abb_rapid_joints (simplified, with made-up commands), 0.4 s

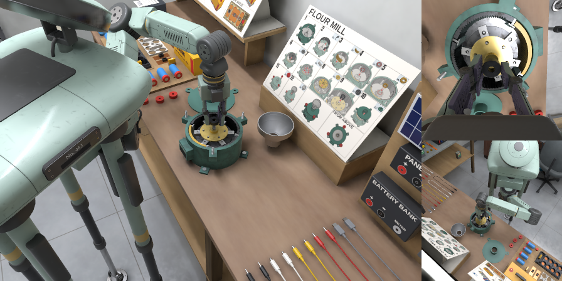R joints -39 115 59 132 52 94 -145, 452 -181 938, 0 0 -100, -69 72 0, 30. Torso joints 552. Base. Camera -224 -598 1651, 59 38 -71, 53 -85 0
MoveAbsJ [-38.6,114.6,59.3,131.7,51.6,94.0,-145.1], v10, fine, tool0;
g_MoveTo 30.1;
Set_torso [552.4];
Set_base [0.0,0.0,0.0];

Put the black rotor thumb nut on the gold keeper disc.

MoveAbsJ [-38.6,114.0,61.1,133.2,53.2,92.4,-145.4], v40, fine, tool0;
g_MoveTo 0.9;
